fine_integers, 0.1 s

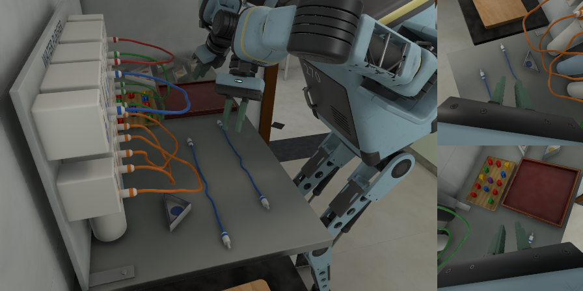R 433 -199 1000, 31 -45 -84, -83 -56 -1, 21. L 430 143 999, 31 45 -83, 83 -55 1, 21. Base. Camera 654 798 1409, -23 -80 -56, -96 27 1
43313,-19900,99973,24611,-13097,7372,2117,43018,14270,99938,-24488,-13215,-7445,2105,0,0,0

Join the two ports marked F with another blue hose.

42214,-19447,95673,23251,-14824,6979,2117,41909,16105,95638,-23117,-14929,-7047,2105,-12,5,0
